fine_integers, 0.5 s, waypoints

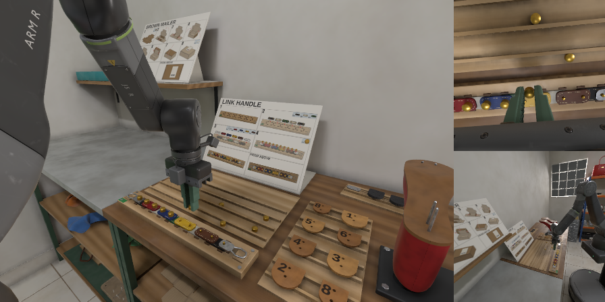R 498 -37 63, 0 0 -100, -45 -89 0, 14. Base. Camera 42 -203 381, 93 15 -35, 15 -99 -1
49750,-3696,6280,30528,-7340,58,1375,0,0,0

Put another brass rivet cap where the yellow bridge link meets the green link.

47577,-1399,5480,30550,-7345,48,756,-15,-37,-2
